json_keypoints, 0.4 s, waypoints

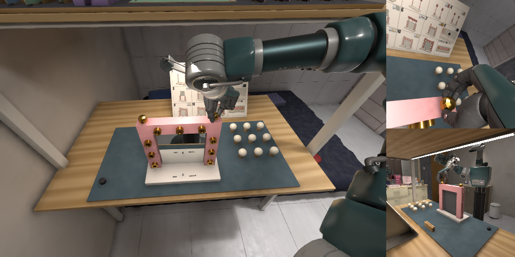R 460 -194 285, 0 0 -100, 66 -75 0, 16, tips 12 32 123, 25 62 124, 7 64 124, -10 43 56, -22 41 51. Base. Head -17 45. Camera 131 -27 592, 68 -21 -71, -29 -96 0
{"arm": {"points": [459.6, -193.7, 405.4, 448.0, -180.5, 285.3, 471.8, -207.7, 285.5], "thumb": [12.2, 31.9, 123.4], "index": [25.3, 61.8, 124.4], "middle": [6.8, 64.2, 124.0], "ring": [-9.9, 43.2, 55.7], "little": [-21.9, 41.5, 50.9]}, "base": [0.0, 0.0, 0.000], "head": [-0.299, 0.780]}

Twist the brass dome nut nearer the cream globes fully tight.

{"arm": {"points": [461.3, -195.9, 409.4, 449.0, -182.2, 289.3, 473.5, -211.0, 289.5], "thumb": [12.0, 30.1, 123.7], "index": [25.3, 62.9, 124.5], "middle": [6.8, 65.3, 124.1], "ring": [-10.1, 43.5, 55.5], "little": [-21.5, 41.5, 50.9]}, "base": [0.2, 0.4, 0.000]}
